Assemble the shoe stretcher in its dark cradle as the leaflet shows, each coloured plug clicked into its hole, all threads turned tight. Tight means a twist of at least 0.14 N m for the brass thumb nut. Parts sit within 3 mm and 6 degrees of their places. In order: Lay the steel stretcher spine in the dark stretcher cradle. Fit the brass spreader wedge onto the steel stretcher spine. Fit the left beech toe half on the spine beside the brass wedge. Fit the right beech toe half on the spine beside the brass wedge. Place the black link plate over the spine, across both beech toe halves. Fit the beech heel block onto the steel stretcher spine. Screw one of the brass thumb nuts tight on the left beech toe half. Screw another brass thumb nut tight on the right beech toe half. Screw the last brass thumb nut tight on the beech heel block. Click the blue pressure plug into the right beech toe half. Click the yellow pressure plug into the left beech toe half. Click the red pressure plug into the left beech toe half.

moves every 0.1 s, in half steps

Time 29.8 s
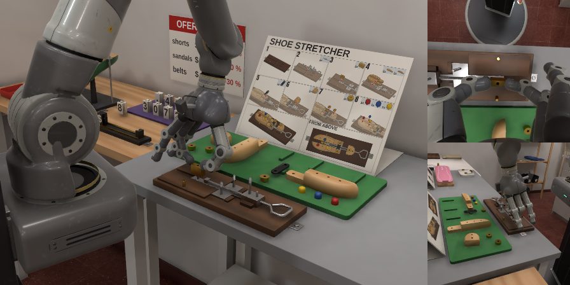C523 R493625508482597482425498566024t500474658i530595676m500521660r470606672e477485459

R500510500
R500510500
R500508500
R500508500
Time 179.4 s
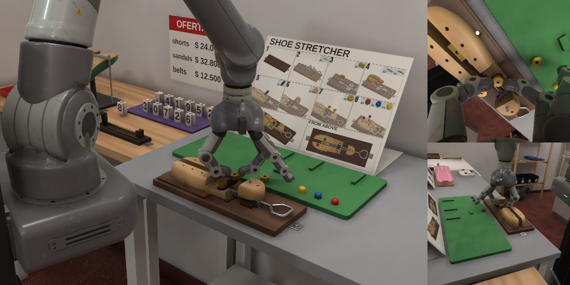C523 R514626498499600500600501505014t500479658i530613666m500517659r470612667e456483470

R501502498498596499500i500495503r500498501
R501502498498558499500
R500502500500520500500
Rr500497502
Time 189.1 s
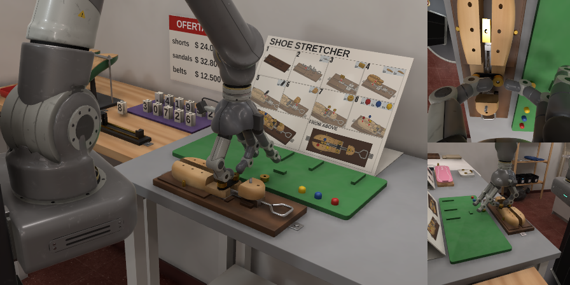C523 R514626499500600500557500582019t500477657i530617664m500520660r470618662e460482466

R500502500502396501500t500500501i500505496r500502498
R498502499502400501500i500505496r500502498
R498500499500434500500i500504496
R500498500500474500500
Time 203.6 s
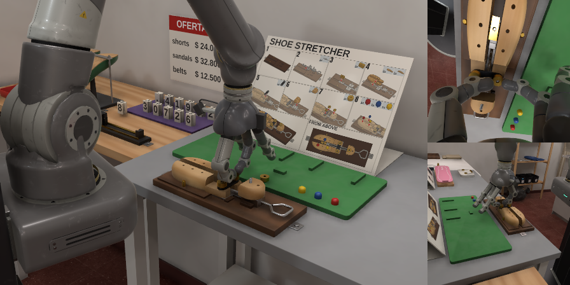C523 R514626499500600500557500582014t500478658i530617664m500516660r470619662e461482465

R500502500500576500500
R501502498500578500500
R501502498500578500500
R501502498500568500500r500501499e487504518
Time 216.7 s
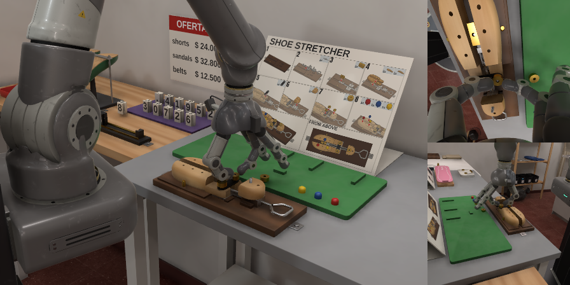C523 R515626499500600500585500553014t500478658i530614666m500516660r470616664e460482466

R500502500498580499500t500505498m500493497r500495504e485504521
R500502500500558500500m500492497
R500502500500526500500t500506498i500502498
R500502500t500507497m500491496r500498501
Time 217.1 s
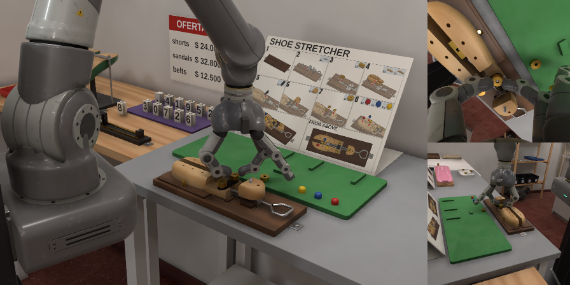C523 R515626499500600500598500521014t500479658i530615665m500515660r470612667e458482468

hold
R500500500i500502498m500489495r500498501
Rt500508496i500503498r500498501
Rm500488494r500497502
hold
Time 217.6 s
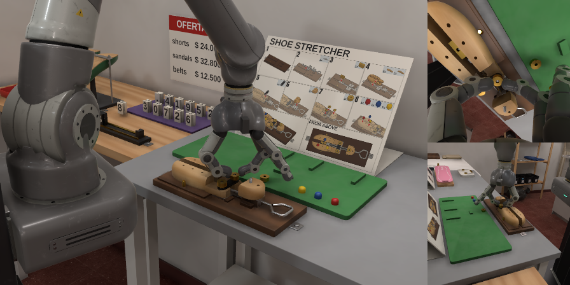C523 R515626499500600500598500521013t500479658i530614666m500515660r470609669e458482468

Rt500509495i500501499m500487493r500497502
Rt500505497m500492496r500499501
R500502500500498500500t500501500i500499501m500499500r500501499
R500502500500484500500t500499500m500501500
R499502502500458500500t500497500m500503500
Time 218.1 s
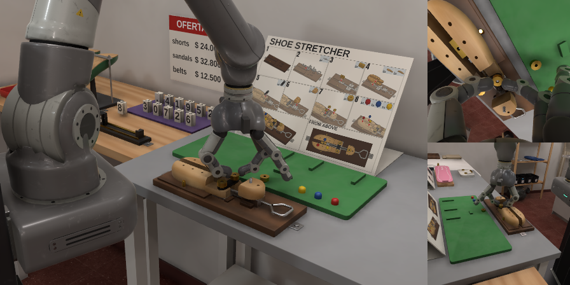C523 R514626499500600500597500526014t500479658i530614666m500515660r470608669e458482468

R499502502500436500500t500496500m500504500
R500502500500428500500
R500500500502428501500t500499500i500502498m500503500r500504498
R501500498500428500500i500503497r500506497
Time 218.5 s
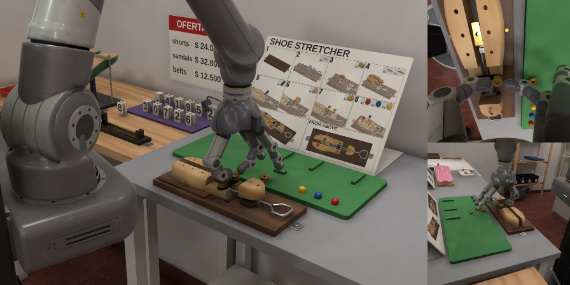C523 R514626499500600500571500571020t500476657i530614666m500519660r470610668e460482466

R501502498500440500500t500500501
R500502500500470500500
Rt500500501i500500501
Ri500498502r500499500
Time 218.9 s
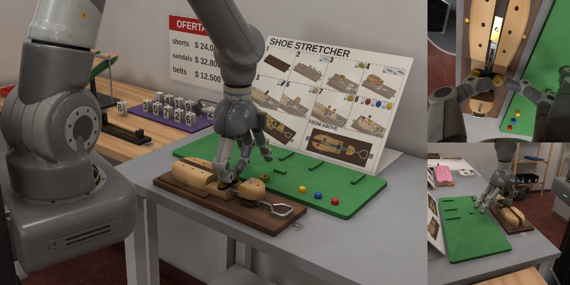C523 R514626499500600499549501587020t500477658i530617664m500520660r470615665e461482464

Rt500505500i500508493m500495500r500510491
hold
Rt500505500r500510492
Rt500499500m500495500
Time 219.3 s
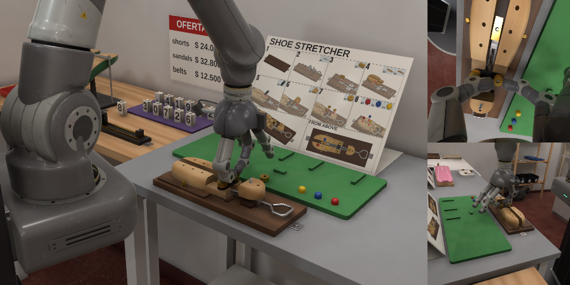C523 R514626499500600499549501587014t500479658i530623658m500517660r470624658e461482464

Rt500501499i500501500m500496498r500501500
Rt500502498i500497503m500495497r500497502
R500502500500514500500t500504498i500495504r500496503
R500500500500544500500i500494505m500496498r500494505
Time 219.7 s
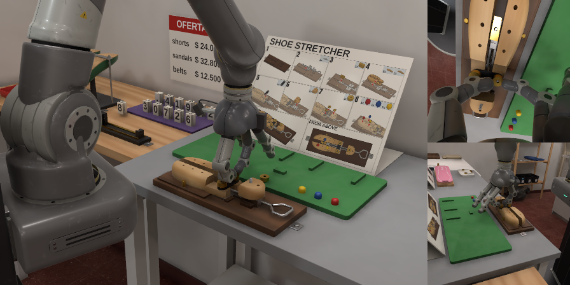C523 R514626499500600500552501585014t500479658i530622659m500516659r470622659e461482465

R500500500500566500500i500495504
R500502500501574498500i500496503m500495498r500495504
R501502498501576498500
R500502500500576500500t500506498i500496503m500493497r500496503
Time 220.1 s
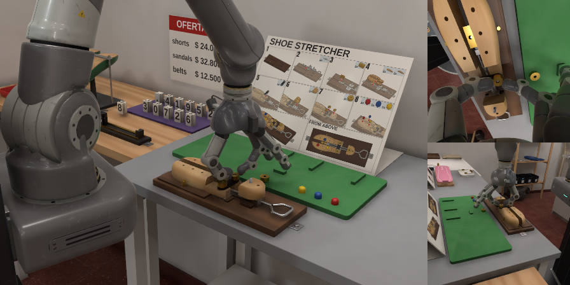C523 R514626499500600500588500547014t500479658i530616663m500516660r470617663e459482466

R502502501500560500500e489504517
R502502501500530500500t500506498i500496503m500492497r500496503
hold
Rt500507497i500497502m500490496r500496503
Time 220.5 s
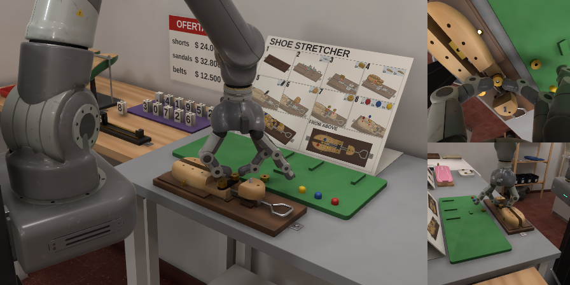C523 R514626499500600500598500521013t500479658i530613666m500515660r470613666e458482468

Rt500508496i500497502m500490495
R500500500i500496502m500489495r500496502
hold
Rt500509495i500497502m500487494r500497502
hold
Rt500506497m500491496
R500502500500498500500t500502499i500500499m500498499r500500499
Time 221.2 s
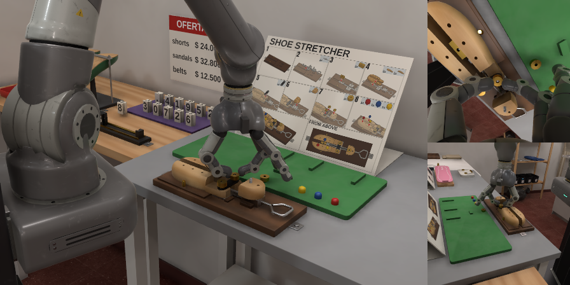C523 R514626499500600500598500522013t500479658i530608669m500515660r470608670e458482468

R502502501500490500500t500499500i500501499m500501500
R502502501500464500500t500497500i500501499m500503500r500501499
R502502501500440500500t500496500m500504500
R500502500500430500500
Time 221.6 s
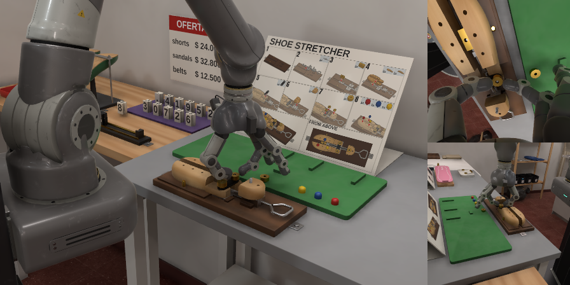C523 R515626499500600500586500552019t500476658i530608669m500518660r470608669e459482467

R499500502500428500500
R500500500500428500500
R501502498502436501500
R499502497500464500500t500498501
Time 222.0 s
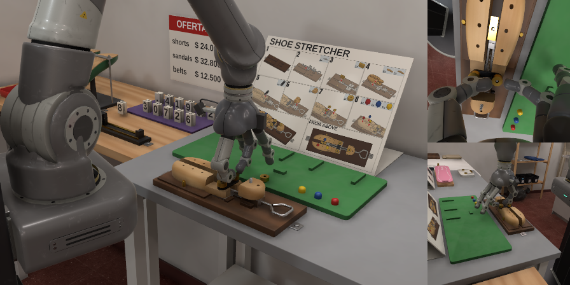C523 R515626499500600500551500586020t500476657i530608669m500519660r470608669e461482464

R498502499
hold
Rt500505501i500516488m500495500r500516488
hold
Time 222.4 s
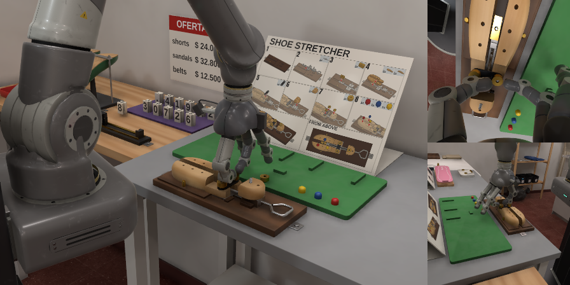C523 R514626499500600499549500587017t500477658i530615664m500517660r470615664e461482464

Rt500505500i500514490
Rt500505500m500500501
Rt500502498i500500501m500495497r500501500
Rt500502498i500495504r500497503
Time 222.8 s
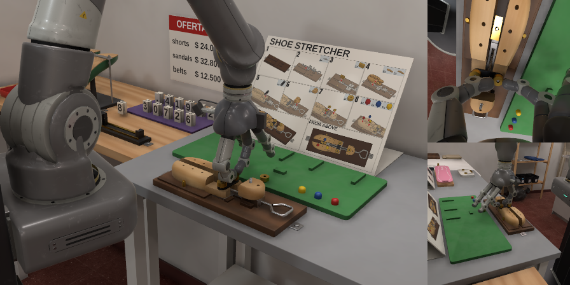C523 R514626499500600500550500587014t500479658i530625657m500516660r470624657e461482464

R501502503500510500500i500496503r500495504
R502502501500538500500i500497502m500495498r500495504
R500500500500562500500r500495504
R500502500500572500500
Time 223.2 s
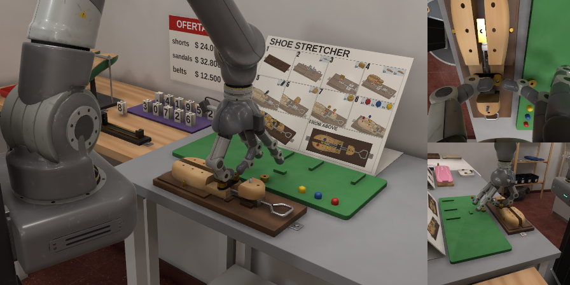C523 R514626499500600499575501567015t500478658i530615665m500516659r470618662e460482465

R500502500500574500500t500504498i500504497m500494498r500496503
R500502500501576498500
R500502500501566498500t500506498i500503497m500493497r500496503
R500502500500536500500
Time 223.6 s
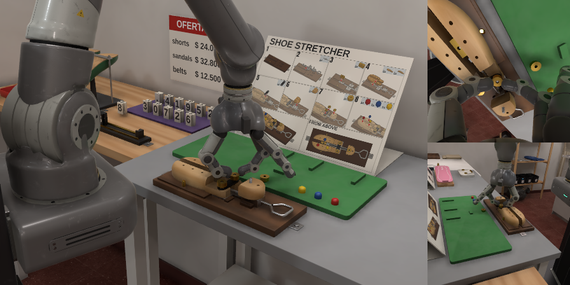C523 R514626499500600500597500523014t500478658i530618663m500515659r470614665e458482467

R500502500500512500500t500506498i500499500m500492497r500497502
Rt500507497i500495504m500491496r500497502
Ri500493505m500490496r500497502
R500500500
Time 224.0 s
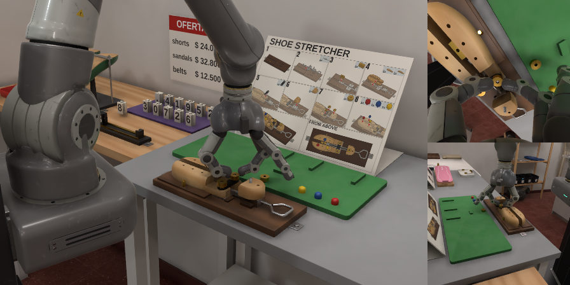C523 R514626499500600500598500521013t500479658i530613667m500515660r470611667e458482468

Rt500508496m500488494r500497502
Ri500496502r500497502
hold
Rt500507497m500490495r500498501
Rt500502499i500501500m500496499r500501500
Rt500499500i500503499m500501500r500502499
Rt500497500m500502500
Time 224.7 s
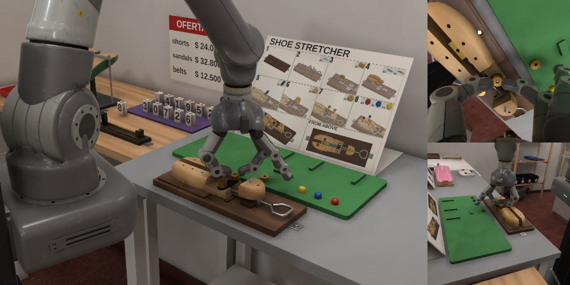C523 R514626499500600500598500521014t500478658i530610668m500515660r470610669e458482467

Rt500496500m500504500
Rt500497500
Rt500499500i500505496m500504500r500506496
Rt500501500i500510493r500510492
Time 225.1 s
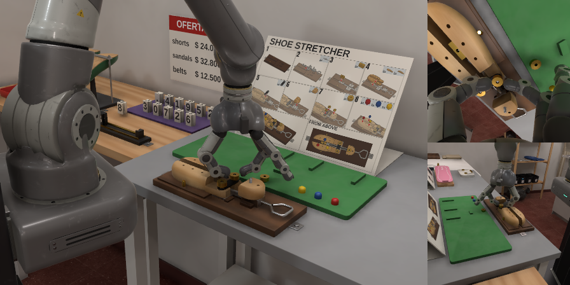C523 R514626499500600500598500521021t500475658i530612667m500519660r470613667e458482467

R500500500500496500500i500511491r500511491
R500500500500484500500i500509493r500509493
R498502499500472500500t500501500i500506495r500506495
R498502499500468500500r500504497
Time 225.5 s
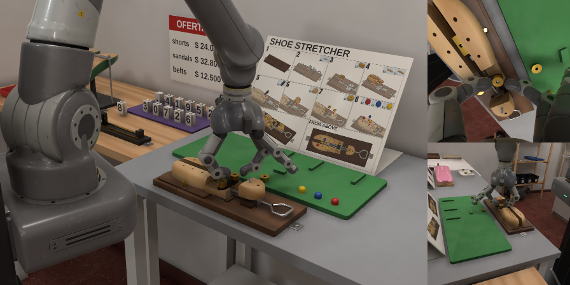C523 R514627499500600500594500535021t500477658i530624658m500521660r470623658e459482467

R500500500500470500500
R500498500500482500500
R500500500
hold
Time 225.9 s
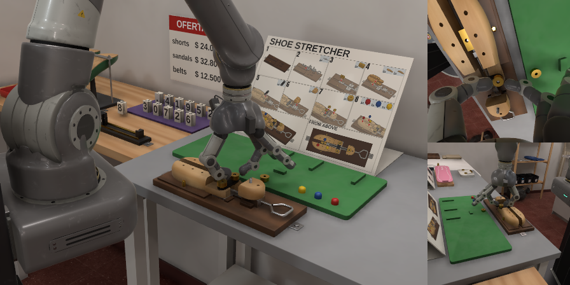C523 R514626499500600500589500545021t500477658i530625657m500521660r470625657e459482466

Rt500504500m500496500
Rt500505500m500495500
Rm500495500
Rt500499500m500495500
Rt500502498m500495497
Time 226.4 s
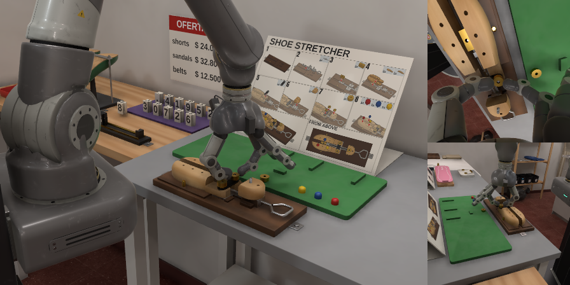C523 R514626499500600500589500545015t500479659i530625657m500517661r470625657e459482466

Ri500498502r500498502
Rt500505498i500497503m500495497r500497503
Ri500496503r500496503
hold
Ri500498501r500498501
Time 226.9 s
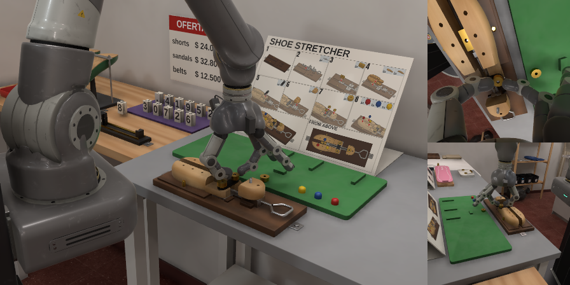C523 R514626499500600500589500545014t500479658i530620661m500516660r470620661e459482466

Ri500496503r500496503
hold
hold
Rt500502499i500501500m500498499r500500501
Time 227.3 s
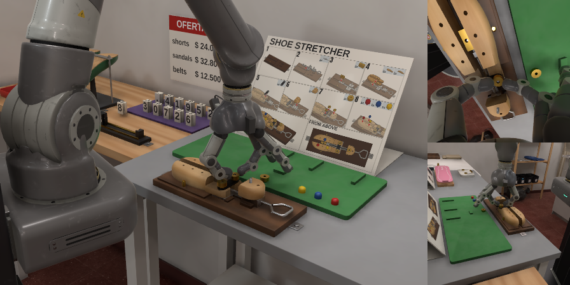C523 R514626499500600500589500545014t500479658i530617664m500516660r470617663e459482466

Rt500500499i500502498m500499500r500502498
Rt500498500m500502500r500502498
hold
Ri500499500
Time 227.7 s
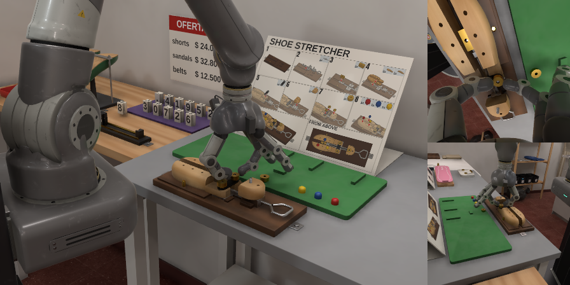C523 R514626499500600500589500545017t500478658i530614666m500518660r470619662e459482466

Ri500499500
R500498500t500499500i500506495
hold
R500498500t500506500i500515488m500495500r500506495
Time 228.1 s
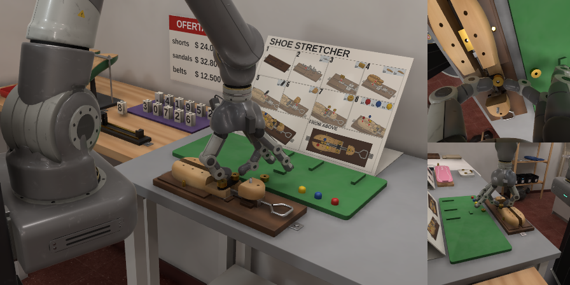C523 R514626499500600500589500545018t500477658i530613666m500518660r470619661e459482466

R500498500t500506500
Rm500495500r500505496
Rt500502499i500504496m500496498r500501499
Rt500507495i500498502m500487492r500496504
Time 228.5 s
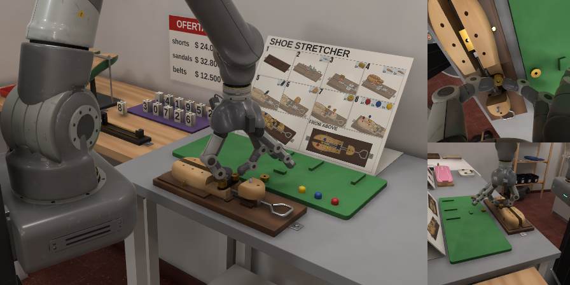C523 R514626499500600500589500545014t500480659i530623658m500516661r470624657e459482466

Rt500512492i500494505m500480487r500493506
Rt500514491i500492507m500478486r500492506
Rt500515491i500491507m500477486r500492506
R500500500500506500500i500492506r500492506
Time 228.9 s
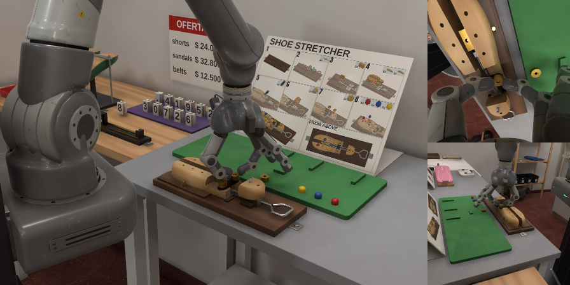C523 R514626499500600500590500544013t500480658i530614666m500516660r470615664e459482466

R500500500500522500500i500492505r500492505
R501500498502534501500i500494504r500492505
R501500498500536500500i500494504r500492505
R500500500500528500500i500493504r500492505
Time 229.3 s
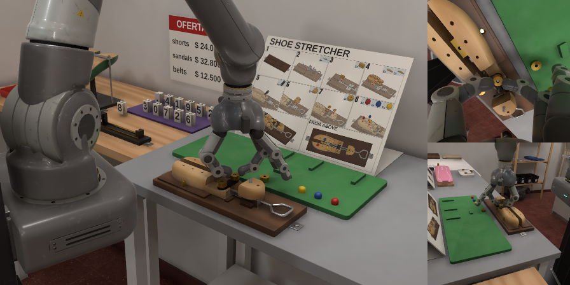C523 R514626499500600500597500522013t500480659i530607671m500516660r470606670e458482467

Ri500495503r500492505
R500500500500504500500r500491504
Ri500497501r500493503
hold
hold
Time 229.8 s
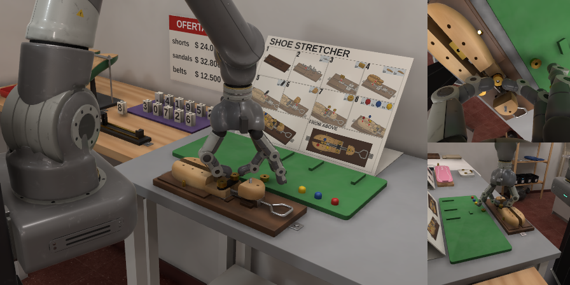C523 R514626499500600500598500519012t500480659i530600674m500516660r470596676e458482467

Rt500508496i500501500m500488494
Rt500501500i500502499m500499500r500501500
Rt500498500m500501500
Rt500497500m500503500
R500502500t500495500m500505500
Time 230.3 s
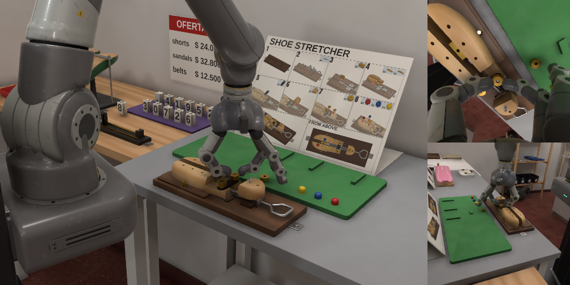C523 R514626499500600500598500519016t500478659i530601673m500517660r470597675e458482467

Rt500496500i500506497m500506500r500506497
Rt500498500i500514491m500504500r500517490
Rt500500499i500516489
Ri500514490r500516489
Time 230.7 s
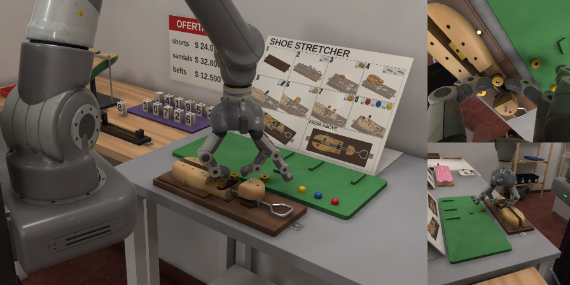C523 R514626499500600500598500519023t500476658i530615665m500522660r470611667e458482467

Ri500511491r500513490
R500492500i500507494r500511492
R501480498i500504496
R515468507500490500500r500504497
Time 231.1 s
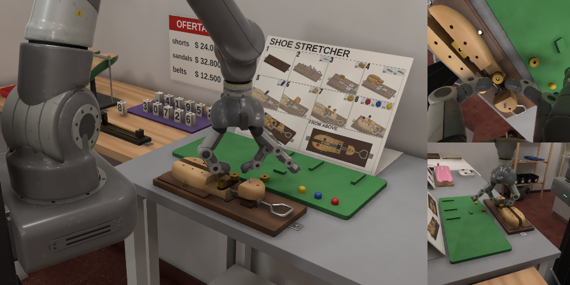C523 R515623499500600500598500520023t500476658i530623658m500522660r470624658e457481465

R539464524500472500500
R563476539500460500500
R573498545500454500500
R565514540500458500500
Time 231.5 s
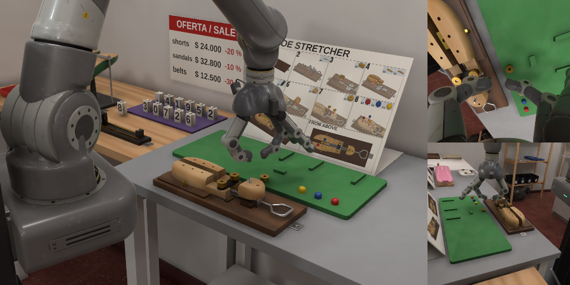C523 R528620507500600500587500549023t500476658i530624657m500522660r470625657e463484469

R542520526500472500500
R520514513500486500500
hold
hold
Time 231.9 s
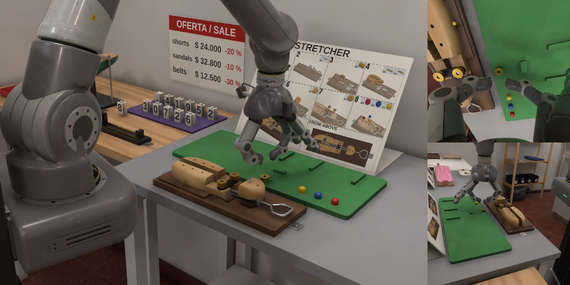C523 R532622510500600499582501557023t500476658i530624657m500522660r470625657e468488474

R500500500
hold
R500504500
R500508500
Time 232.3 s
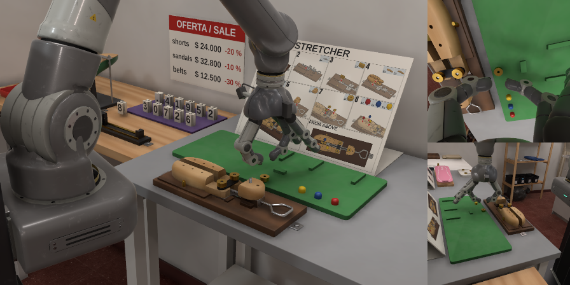C523 R532623510500600500582500557023t500476658i530624657m500522660r470625657e468488474

R500518500
R502530501
R502536501
R500536500
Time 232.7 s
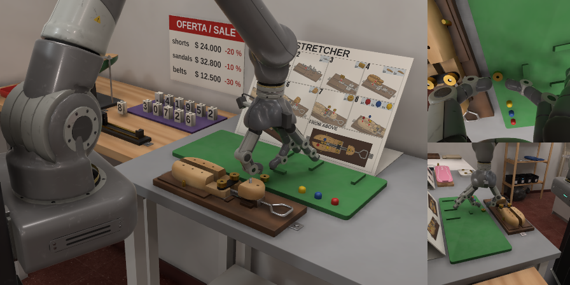C523 R532629510500600499582501557023t500476658i530624657m500522660r470625657e471490477

R500528500
R499520502
R500510500t500505500m500494499
R498504499
